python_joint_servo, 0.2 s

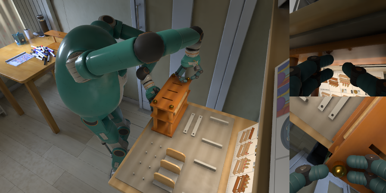R joints 118 50 -102 92 -64 74 42, 481 -107 189, 0 1 -100, -96 -27 -1, 23, tips 0 -20 129, 12 19 131, -12 19 131. L joints 74 20 -84 114 -164 62 160, 360 -185 43, 47 -64 -61, 80 59 0, 12, tips 0 15 145, 12 -14 146, -12 -14 147. Torso joints 483. Base. Camera 323 -867 753, -6 75 -66, 100 4 -5
right.servo_j([2.064, 0.880, -1.775, 1.598, -1.109, 1.299, 0.734])
right.gripper.move(0.023)
right.move_thumb(0.000, -0.020, 0.129)
right.move_index(0.012, 0.019, 0.131)
right.move_middle(-0.012, 0.019, 0.131)
left.servo_j([1.293, 0.355, -1.469, 1.997, -2.862, 1.076, 2.795])
left.gripper.move(0.012)
left.move_thumb(0.000, 0.015, 0.145)
left.move_index(0.012, -0.014, 0.146)
left.move_middle(-0.012, -0.014, 0.147)
torso.move(0.483)
base.move(0.000, 0.000, 0.000)

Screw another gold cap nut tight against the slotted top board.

right.servo_j([2.030, 0.890, -1.714, 1.607, -1.149, 1.332, 0.244])
right.move_thumb(0.000, -0.021, 0.129)
right.move_index(0.012, 0.020, 0.131)
left.servo_j([1.293, 0.352, -1.473, 1.993, -2.861, 1.079, 2.793])
left.gripper.move(0.014)
left.move_index(0.012, -0.018, 0.148)
base.move(0.000, 0.000, 0.001)
